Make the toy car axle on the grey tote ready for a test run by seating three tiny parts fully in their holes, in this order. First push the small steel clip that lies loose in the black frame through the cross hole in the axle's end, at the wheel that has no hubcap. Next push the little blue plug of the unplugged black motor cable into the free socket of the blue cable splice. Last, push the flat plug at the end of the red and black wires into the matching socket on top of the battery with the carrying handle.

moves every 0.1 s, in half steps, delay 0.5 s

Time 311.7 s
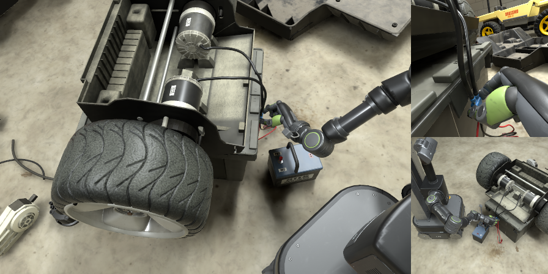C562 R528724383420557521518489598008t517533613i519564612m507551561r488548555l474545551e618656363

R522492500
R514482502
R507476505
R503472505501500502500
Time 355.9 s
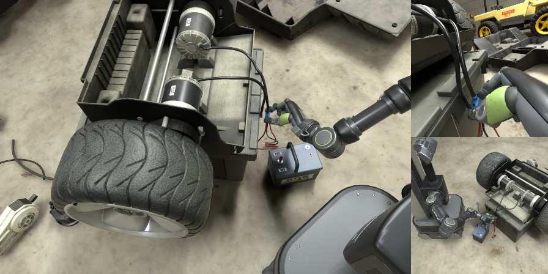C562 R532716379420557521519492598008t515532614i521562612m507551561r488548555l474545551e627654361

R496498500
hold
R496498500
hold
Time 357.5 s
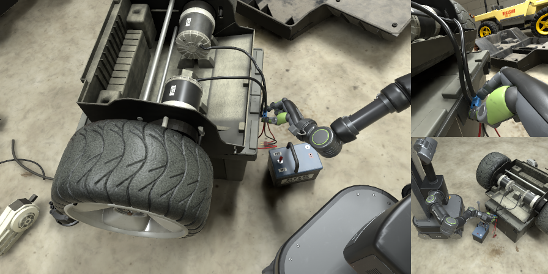C562 R530715379420557521519492598008t514532614i521562612m507551561r488548555l474545551e625653362

R499512503
R498510501
R498510501
R498510501
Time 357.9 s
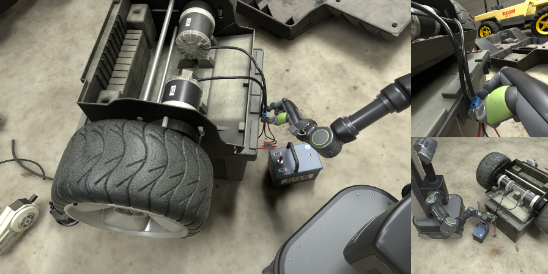C562 R530715379420557521519491598008t516532614i521562612m507551561r488548555l474545551e625654362

R499510503
R500508500
R500504500
hold
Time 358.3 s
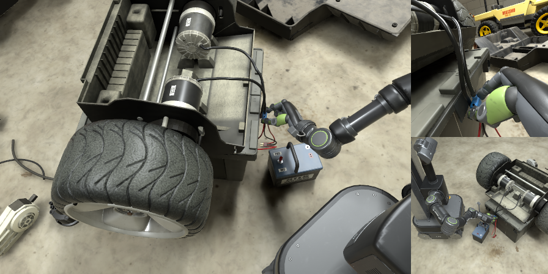C562 R530717379420557521519492598008t516532614i521562612m507551561r488548555l474545551e624654362

hold
hold
R504498498
R506498499
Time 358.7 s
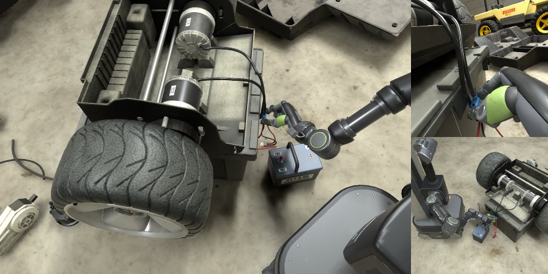C562 R530720380420557521519492598008t516532614i521562612m507551561r488548555l474545551e623655362

R513502500
R516508501
R513520504
R505532509
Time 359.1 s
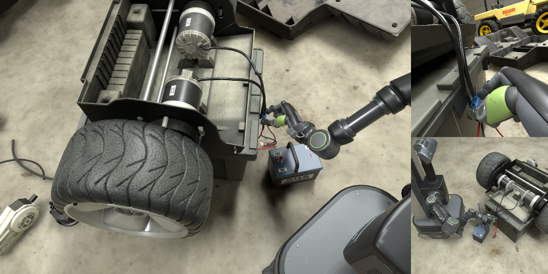C562 R530719380420557521519492598008t516532614i521562612m507551561r488548555l474545551e623655362

R496534511
R495530507499500498500
R495518503
hold
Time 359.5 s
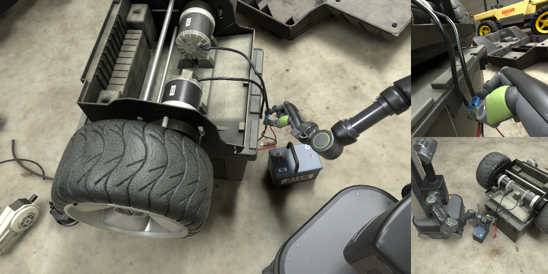C562 R533721380420557521519491598008t516532614i521562612m507551561r488548555l474545551e625655362

hold
hold
R495496503
R488496504
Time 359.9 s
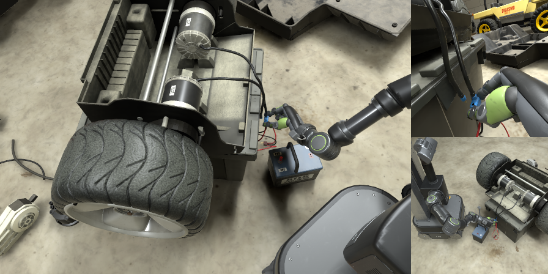C562 R532727382420557520519492598008t516532614i521562612m507551561r488548555l474545551e621658362

R486494503
R487494502
R491492500
R495490498
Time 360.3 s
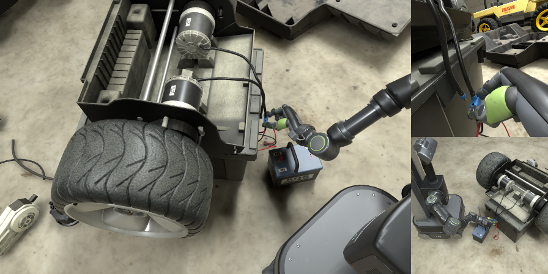C562 R532728382421557520519492598008t516532614i521562612m507551561r488548555l474545551e621658362

R499492498
Rt504526490
hold
hold
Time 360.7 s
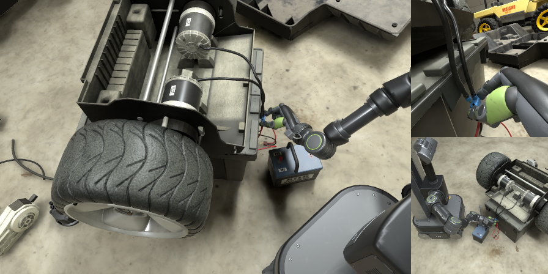C562 R529727382421557520519492598008t516532614i521562612m507551561r488548555l474545551e619657363

hold
hold
R498498501
R495496503
